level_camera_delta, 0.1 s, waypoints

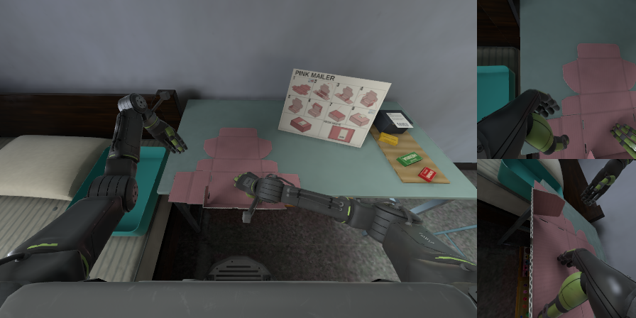R 40 635 312, 19 97 18, -78 3 62, 96, tips 15 -12 123, 20 107 123, 4 105 125, -13 107 122, -28 104 102. L -229 525 455, 60 62 -51, 14 -71 -69, 51, tips 15 -15 124, 21 -80 126, 4 -80 125, -13 -81 122, -28 -83 109. Base. Head 0 53. Camera 1432, 0 80 61, 100 0 0

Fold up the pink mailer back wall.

R503505499498500498500t500500500i501498501m500499500r500500500l500500500 L496507518481486502499t500500500i500501500m500500500r500500500l500500500 B500500501 E502499
